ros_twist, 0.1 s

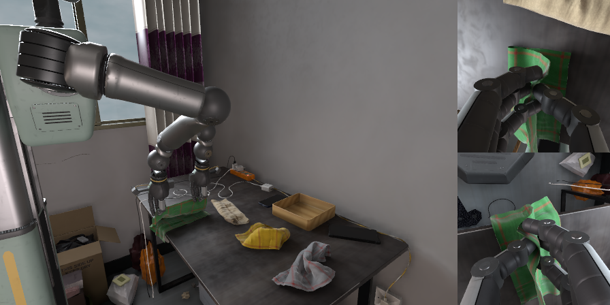R 296 74 809, -3 29 -96, -10 95 29, 0, tips 0 -5 145, 23 -3 145, 0 10 149, -23 -3 145. L 476 99 814, -3 28 -96, 10 -95 -29, 0, tips 0 8 145, 23 0 145, 0 -8 149, -23 5 145. Base. Camera 146 -873 1255, 43 87 -23, 89 -45 -4

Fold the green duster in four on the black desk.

right_twist: {linear: {x: -0.009, y: 0.072, z: 0.073}, angular: {x: -0.11, y: 0.01, z: 0.00}}
right_gripper: {position: 0.000}
right_thumb: {thumb_x: 0.000, thumb_y: 0.000, thumb_z: 0.000}
right_index: {index_x: 0.000, index_y: 0.000, index_z: 0.000}
right_middle: {middle_x: 0.000, middle_y: 0.000, middle_z: 0.000}
right_ring: {ring_x: 0.000, ring_y: 0.000, ring_z: 0.000}
left_twist: {linear: {x: -0.009, y: 0.072, z: 0.075}, angular: {x: -0.12, y: 0.01, z: 0.00}}
left_gripper: {position: 0.000}
left_thumb: {thumb_x: 0.000, thumb_y: 0.000, thumb_z: 0.000}
left_index: {index_x: 0.000, index_y: 0.000, index_z: 0.000}
left_middle: {middle_x: 0.000, middle_y: 0.000, middle_z: 0.000}
left_ring: {ring_x: 0.000, ring_y: 0.000, ring_z: 0.000}
cmd_vel: {linear: {x: 0.000, y: 0.000}, angular: {z: 0.00}}
